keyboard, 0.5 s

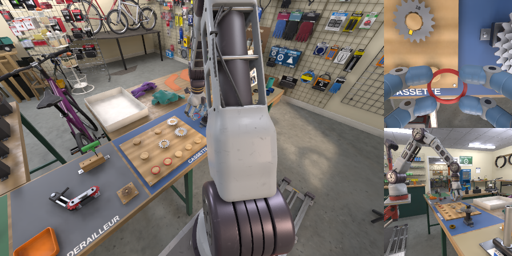R 24 497 650, 0 100 -1, 72 0 69, 25, tips 19 -22 130, 18 19 130, -18 19 130, -18 -20 130. Base. Camera 631, 0 67 75, 100 0 0

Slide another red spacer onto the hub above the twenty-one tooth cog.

> d53 r1 w89 x15
